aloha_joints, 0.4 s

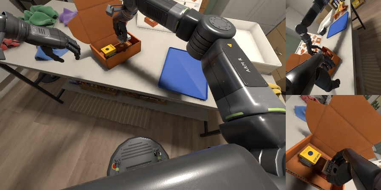R joints 101 13 -85 52 81 -59 11, 712 -37 890, -1 0 -100, 87 49 -1, 40, tips 15 17 125, 21 72 126, 4 73 125, -12 72 122, -28 68 110. L joints 90 54 -64 99 99 -72 -40, 537 196 932, 23 4 -97, -19 98 0, 42, tips 15 -18 124, 21 -75 125, 4 -75 125, -12 -75 121, -28 -77 109. Torso joints 183. Base. Camera 145 -15 1246, 45 -14 -88, -22 -97 4
[1.568, 0.936, -1.113, 1.734, 1.728, -1.250, -0.697, 0.44, 0.015, -0.018, 0.124, 0.021, -0.075, 0.125, 0.004, -0.075, 0.125, -0.012, -0.075, 0.121, -0.028, -0.077, 0.109, 1.757, 0.223, -1.485, 0.902, 1.422, -1.028, 0.189, 0.42, 0.015, 0.017, 0.125, 0.021, 0.072, 0.126, 0.004, 0.073, 0.125, -0.012, 0.072, 0.122, -0.028, 0.068, 0.110, 0.183, 0.000, 0.000, 0.000]

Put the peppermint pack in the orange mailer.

[1.568, 0.937, -1.112, 1.736, 1.728, -1.250, -0.696, 0.44, 0.015, -0.018, 0.124, 0.021, -0.075, 0.125, 0.004, -0.075, 0.125, -0.012, -0.075, 0.121, -0.028, -0.077, 0.109, 1.674, 0.128, -1.478, 0.729, 1.395, -0.941, 0.108, 0.27, 0.016, 0.035, 0.121, 0.020, 0.061, 0.123, 0.004, 0.068, 0.124, -0.012, 0.070, 0.121, -0.028, 0.068, 0.110, 0.183, 0.000, 0.000, 0.000]
